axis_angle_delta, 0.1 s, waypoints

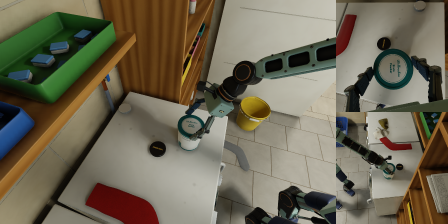R 533 380 141, 19 45 -87, 92 -38 0, 109. Camera 218 646 712, 56 -29 -78, -45 -89 1

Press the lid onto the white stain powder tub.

position: 0.0 0.2 -0.9; rotation: -0.95 0.31 -0.01 2.7; gripper: 9.0
